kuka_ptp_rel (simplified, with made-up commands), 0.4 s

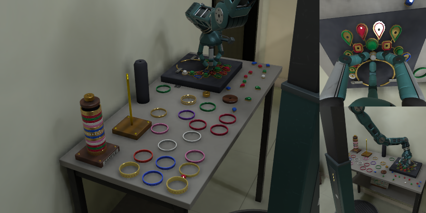R joints 16 29 55 -40 -83 -89, 498 -197 55, 0 0 -100, 22 98 0, 21, tips 0 -18 152, 16 9 153, -16 9 152. Torso joints 777. Base. Camera -602 914 739, 69 -53 -49, -62 -78 -5

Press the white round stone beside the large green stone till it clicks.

PTP_REL {A1 -0.20, A2 -0.54, A3 3.07, A4 0.18, A5 -2.07, A6 -1.49}
GRIP(8.0)
SET_thumb({thumb_x 0.0, thumb_y 6.6, thumb_z 0.0})
SET_index({index_x -7.2, index_y -4.1, index_z 0.1})
SET_middle({middle_x 5.4, middle_y -2.9, middle_z 0.1})
